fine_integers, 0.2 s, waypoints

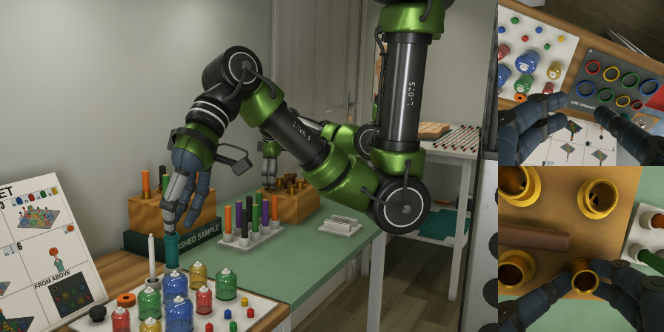R 510 -360 105, -2 12 -99, -15 98 12, 13, tips 0 -14 143, 12 16 146, -12 15 146. L 363 450 284, 27 8 -96, -10 99 5, 25, tips 0 21 145, 12 -21 146, -12 -20 146. Base. Camera -18 1077 554, 37 -89 -25, -92 -39 0
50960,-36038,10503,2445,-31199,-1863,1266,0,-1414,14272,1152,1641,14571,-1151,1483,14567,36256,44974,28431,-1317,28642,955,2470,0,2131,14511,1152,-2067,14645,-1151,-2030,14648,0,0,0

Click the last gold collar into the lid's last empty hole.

50960,-36038,10703,2452,-31190,-1838,0,0,1949,12103,1152,-1397,13054,-1151,-1539,13027,36264,45016,28430,-1159,28721,887,2448,0,2151,14500,1151,-2077,14640,-1152,-2039,14642,-7,-45,-1
